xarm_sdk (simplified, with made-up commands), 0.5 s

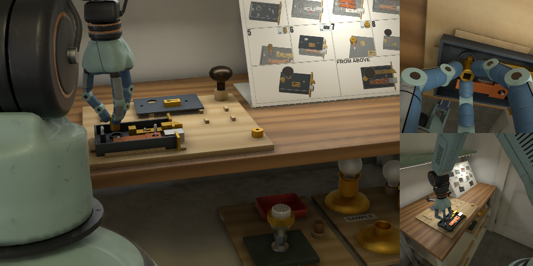R 449 43 63, 0 -1 -100, 4 -100 1, 12, tips 0 -13 146, 13 7 146, -13 7 146. Base. Camera -511 -247 424, 92 12 -38, 12 -99 -3
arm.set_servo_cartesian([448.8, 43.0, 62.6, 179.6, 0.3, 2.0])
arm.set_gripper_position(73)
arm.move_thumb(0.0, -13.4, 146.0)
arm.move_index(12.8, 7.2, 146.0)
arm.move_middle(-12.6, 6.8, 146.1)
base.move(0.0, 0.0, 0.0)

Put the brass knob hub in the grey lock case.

arm.set_servo_cartesian([448.8, 42.8, 53.1, 179.5, 0.3, 2.2])
arm.set_gripper_position(2)
arm.move_thumb(0.0, -1.1, 139.9)
arm.move_index(-2.5, -1.1, 137.0)
arm.move_middle(3.7, -1.4, 137.0)
base.move(-0.1, 0.0, 0.0)
